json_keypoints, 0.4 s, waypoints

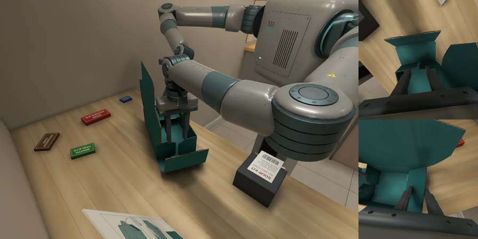R 553 -140 961, 45 19 -88, 1 -98 -20, 42. L 560 86 970, -1 0 -100, 100 0 -1, 50. Base. Camera 727 563 1405, -28 -77 -57, -94 33 2
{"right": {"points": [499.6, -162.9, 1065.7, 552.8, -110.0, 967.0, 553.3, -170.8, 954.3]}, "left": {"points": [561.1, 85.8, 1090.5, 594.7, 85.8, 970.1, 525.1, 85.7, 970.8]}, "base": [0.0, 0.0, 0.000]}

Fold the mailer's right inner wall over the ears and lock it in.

{"right": {"points": [500.5, -162.0, 1063.2, 553.4, -114.2, 963.0, 553.8, -166.9, 952.5]}, "left": {"points": [561.9, 89.0, 1089.8, 596.9, 89.0, 969.4, 524.3, 89.0, 970.2]}, "base": [0.1, 0.0, 0.000]}
